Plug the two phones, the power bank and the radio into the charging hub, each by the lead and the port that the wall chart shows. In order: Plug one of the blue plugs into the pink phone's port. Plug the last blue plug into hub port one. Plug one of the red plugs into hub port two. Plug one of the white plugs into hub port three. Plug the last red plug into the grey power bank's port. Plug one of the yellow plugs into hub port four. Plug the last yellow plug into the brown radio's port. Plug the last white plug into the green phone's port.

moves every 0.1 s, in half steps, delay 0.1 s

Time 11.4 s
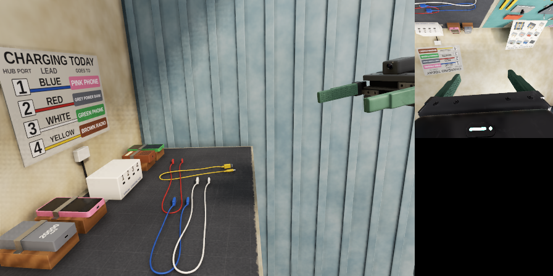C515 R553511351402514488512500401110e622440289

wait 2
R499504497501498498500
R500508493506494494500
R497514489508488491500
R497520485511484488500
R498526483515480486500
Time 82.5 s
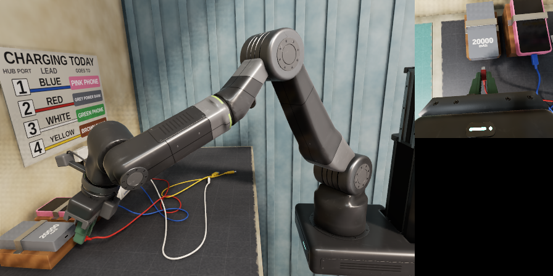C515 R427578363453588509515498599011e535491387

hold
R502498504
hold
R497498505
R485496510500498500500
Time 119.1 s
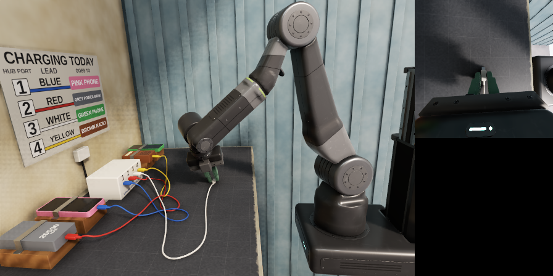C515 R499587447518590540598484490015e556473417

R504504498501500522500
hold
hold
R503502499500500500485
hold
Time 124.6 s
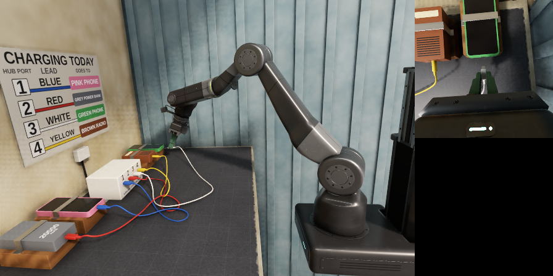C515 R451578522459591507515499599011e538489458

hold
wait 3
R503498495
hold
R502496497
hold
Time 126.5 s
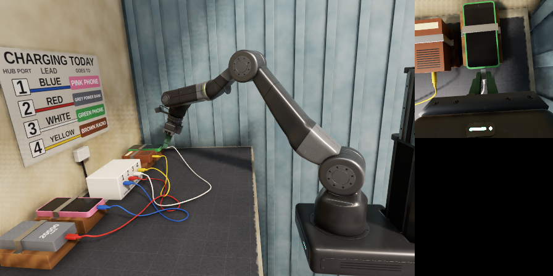C515 R444577524460591507515499599011e533494460

R491498500
R497498498
R498498499
hold
hold
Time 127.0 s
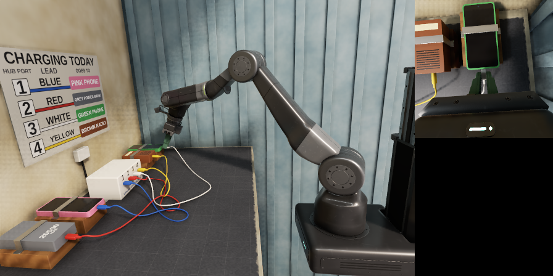C515 R444577524459591507515499599011e533494460

R499498497
R502498497
hold
hold
R502498497499500502500
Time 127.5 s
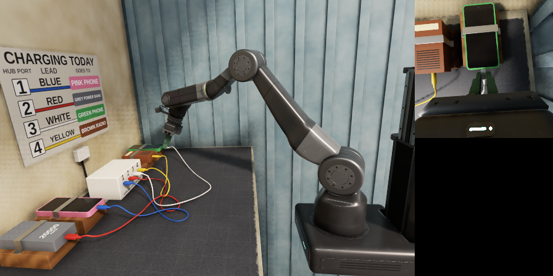C515 R444577524458591507515499599011e534493460

R502498497499500502514
R504498498500500500509
hold
hold
R504490498
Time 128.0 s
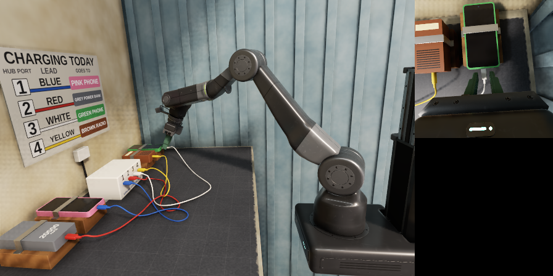C515 R445578524458590507515499599021e534493460

R509478496
R520464486
R530452468
R534448444500500500540
R535454423500500500540
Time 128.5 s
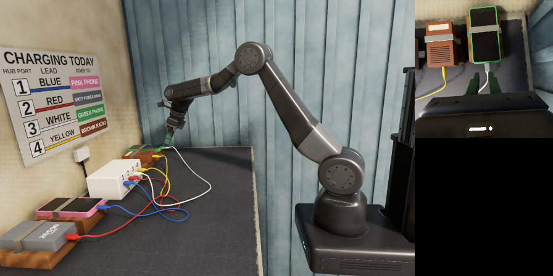C515 R449569519458590507515499599020e538489456

R533464410500500500540
R531474405500500500540
R530478404500500500540
R528480403498500499525
R528480403
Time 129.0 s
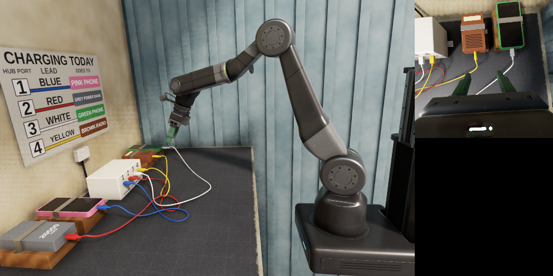C515 R457562495457590507515499599060e552477442

R530480404
R530478404
R530478404
R528480403
R528480403
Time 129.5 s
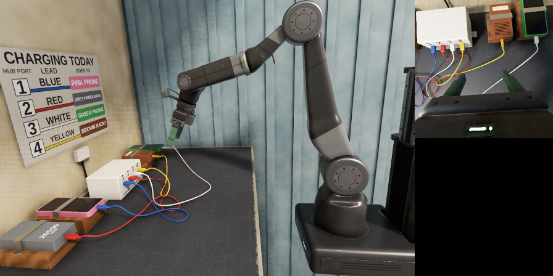C515 R464556469458590507515499599085e565470429

R528482407
R526482414
R522486430
R516490452
R509494473
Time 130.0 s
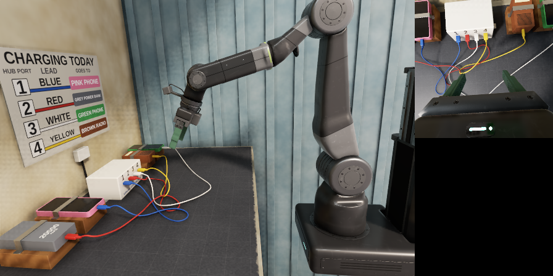C515 R470552447458590507515499599085e578467422

R504498489
hold
hold
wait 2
R501500503
hold
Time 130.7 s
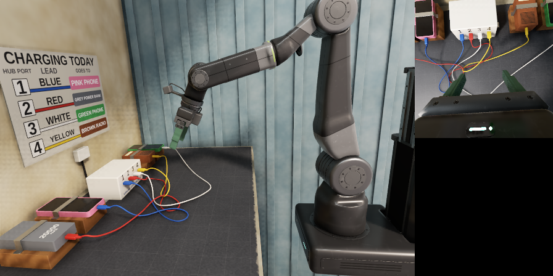C515 R470552445458590507515500599085e580467422

hold
hold
hold
hold
hold
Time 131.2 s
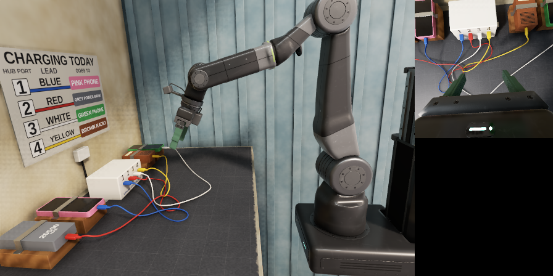C515 R470552445458590507515500599085e580467422

hold
hold
hold
hold
hold
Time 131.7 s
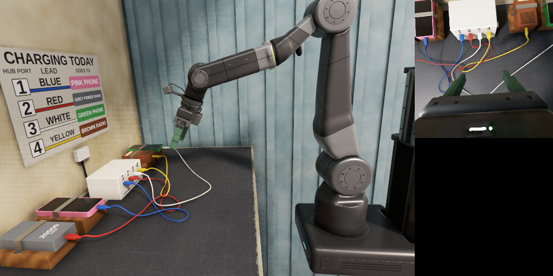C515 R470552445458590507515500599085e580467422

done
